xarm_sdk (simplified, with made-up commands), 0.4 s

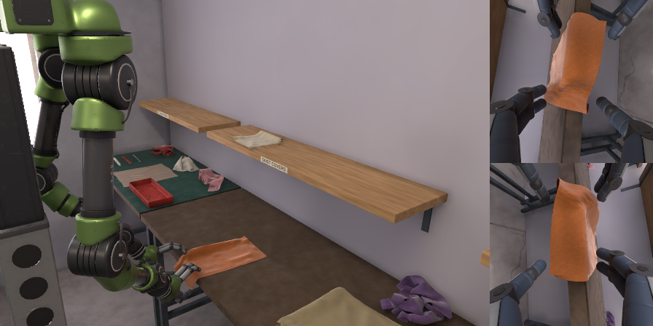R 355 -26 764, 87 39 -29, 31 0 95, 75, tips 0 -47 145, 12 45 147, -12 45 147. L 361 89 774, 88 -39 -28, -31 0 -95, 74, tips 0 47 145, 12 -45 147, -12 -45 147. Base. Camera -125 -1083 1607, 52 79 -33, 83 -55 0
right.set_servo_cartesian([355.4, -25.8, 764.0, 106.8, -6.9, 112.0])
right.set_gripper_position(503)
right.move_thumb(0.0, -46.8, 145.4)
right.move_index(11.5, 44.9, 146.9)
right.move_middle(-11.5, 45.0, 146.9)
left.set_servo_cartesian([361.3, 89.4, 774.1, -106.5, -6.9, -111.8])
left.set_gripper_position(502)
left.move_thumb(0.0, 46.6, 145.3)
left.move_index(11.5, -45.0, 146.7)
left.move_middle(-11.5, -45.0, 146.9)
base.move(0.0, 0.0, 0.0)

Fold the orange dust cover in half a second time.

right.set_servo_cartesian([370.9, -25.0, 775.6, 106.8, -6.9, 111.9])
right.set_gripper_position(508)
right.move_thumb(0.0, -47.6, 145.7)
right.move_index(11.5, 45.3, 146.9)
right.move_middle(-11.5, 45.4, 146.9)
left.set_servo_cartesian([374.1, 90.1, 780.2, -106.5, -6.8, -111.8])
left.set_gripper_position(505)
left.move_thumb(0.0, 46.8, 145.6)
left.move_index(11.5, -45.3, 146.8)
left.move_middle(-11.5, -45.4, 146.9)
